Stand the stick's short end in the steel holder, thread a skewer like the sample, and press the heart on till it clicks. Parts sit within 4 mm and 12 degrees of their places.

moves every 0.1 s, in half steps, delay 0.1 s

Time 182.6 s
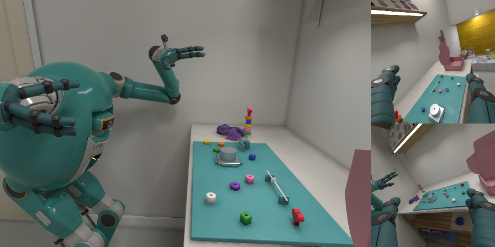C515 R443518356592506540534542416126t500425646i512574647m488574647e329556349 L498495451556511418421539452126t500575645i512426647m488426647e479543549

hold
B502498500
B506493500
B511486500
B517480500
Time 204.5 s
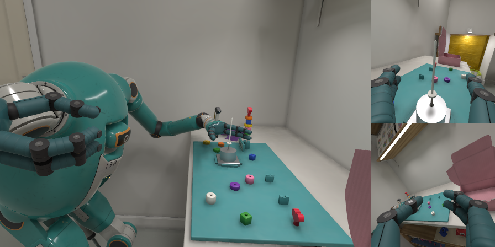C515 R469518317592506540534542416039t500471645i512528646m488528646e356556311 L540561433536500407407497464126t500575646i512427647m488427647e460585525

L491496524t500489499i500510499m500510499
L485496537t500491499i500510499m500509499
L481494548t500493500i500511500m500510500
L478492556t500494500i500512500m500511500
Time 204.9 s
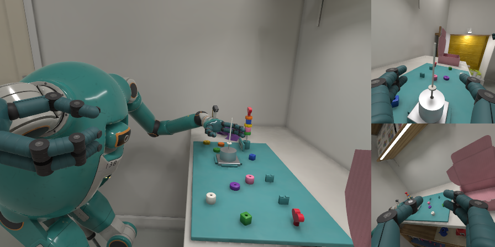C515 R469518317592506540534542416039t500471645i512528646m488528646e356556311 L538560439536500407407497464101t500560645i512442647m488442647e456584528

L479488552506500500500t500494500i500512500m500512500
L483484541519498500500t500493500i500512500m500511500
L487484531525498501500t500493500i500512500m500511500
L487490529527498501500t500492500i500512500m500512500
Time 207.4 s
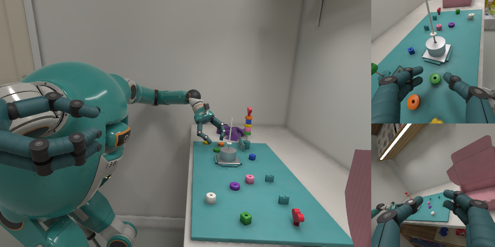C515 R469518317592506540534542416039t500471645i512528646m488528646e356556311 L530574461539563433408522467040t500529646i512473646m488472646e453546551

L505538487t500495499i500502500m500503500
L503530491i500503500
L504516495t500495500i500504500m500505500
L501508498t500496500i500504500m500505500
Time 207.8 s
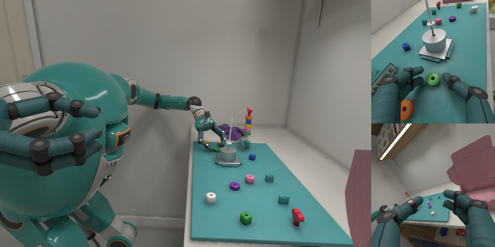C515 R469518317592506540534542416039t500471645i512528646m488528646e356556311 L531582458539563433408521467035t500526645i512474646m488474646e455551550

Lt500496500i500504500m500505500
Li500504500m500504500
Li500501500m500501500
Lt500495499i500502500m500503499
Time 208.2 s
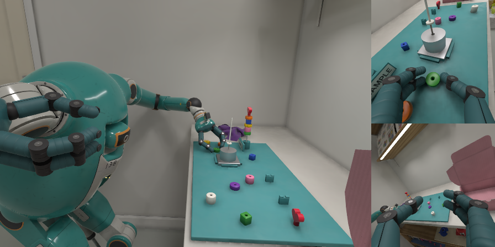C515 R469518317592506540534542416039t500471645i512528646m488528646e356556311 L531582458539563433408521467026t500522645i512479646m488479647e455551549

L504500501t500492497i500504498m500506498
L504488501t500492497
L500470500t500494498i500504499
L497448497t500498500i500500501m500505499
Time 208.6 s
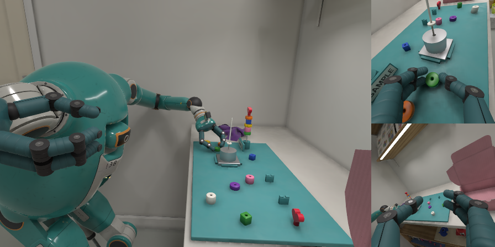C515 R469518317592506540534542416039t500471645i512528646m488528646e356556311 L532580458539563433408521466021t500519644i512482645m488479646e455551549

L498428495500498500500t500500501i500498501
L496408488500496500500
L494396481498494499500t500498500i500499500
L495392473498494499500m500503499
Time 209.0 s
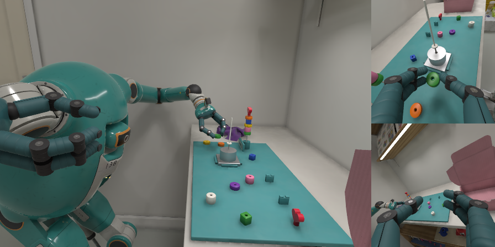C515 R469518317592506540534542416039t500471645i512528646m488528646e356556311 L531564456541563434409522464023t500520645i512481646m488480646e458543551

L498396465
L504406455500496500500
L509422450498496499500
L514450456499496497500
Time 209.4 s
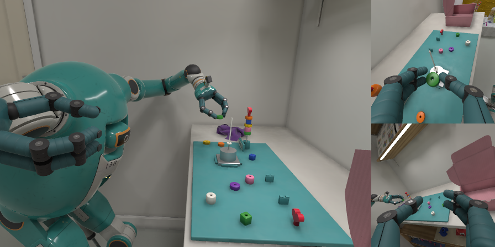C515 R469518317592506540533542416039t500471645i512528646m488528646e356556311 L531542448544562435411522461022t500520645i512481645m488480646e468530548

L516480467
L511494483
hold
hold
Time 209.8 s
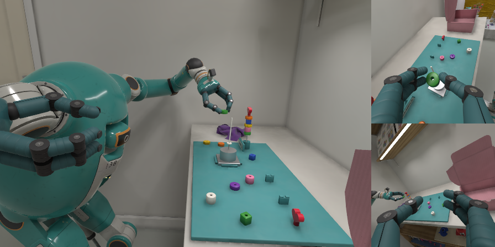C515 R469518317592507540533542416039t500471645i512528646m488528646e356556311 L534538442545562436411523459022t500520645i512481645m488480646e478529543

hold
hold
L512500483503500499500
L524500468504500499500
L528502463505500498500
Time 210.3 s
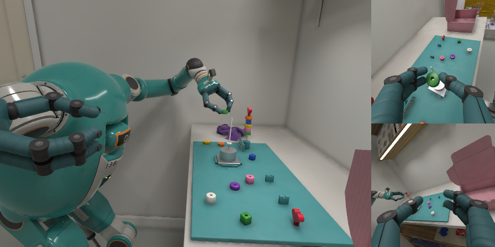C515 R469518317592506540534542416039t500471645i512528646m488528646e356556311 L534538441545562436411523460022t500520645i512481645m488480646e480530542

L524504468505500498500
L514504479
L508504490
L503508497
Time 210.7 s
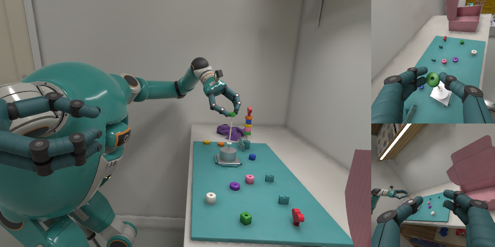C515 R469518317592506540533542416039t500471645i512528646m488528646e356556311 L539539435546564438412525461022t500520645i512481645m488480646e489532535

L500514500
L498528499
L500540500
L499554502
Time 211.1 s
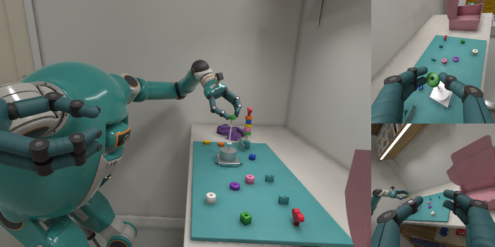C515 R469518317592506540534542416039t500471645i512528646m488528646e356556311 L540542434546564438412525461022t500520645i512481645m488480646e488534535

L499564502
L497568501
L498564499
L498552499
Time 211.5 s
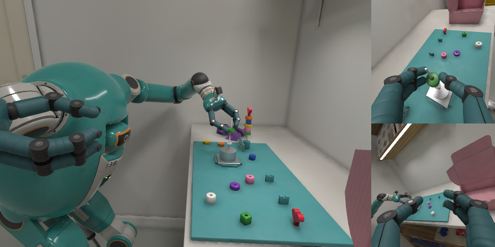C515 R469518317592506540534542416039t500471645i512528646m488528646e356556311 L539555435546564438412525461022t500520645i512481645m488480646e485540537

L499536502
L499520502
hold
hold
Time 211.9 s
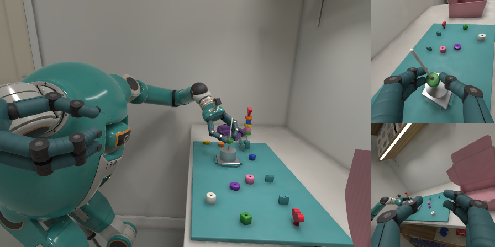C515 R469518317592506540534542416039t500471645i512528646m488528646e356556311 L539563435546563438412525461022t500520645i512481645m488480646e483544537

hold
R515502501496496499500t500502500i500499500m500499500 Lt500499500m500502500
R533504503494492500500t500506499i500496500m500496500 L500498500t500501500m500501500
R559508508487484500500t500502500i500499500m500499500 Lt500502500i500498500m500498500
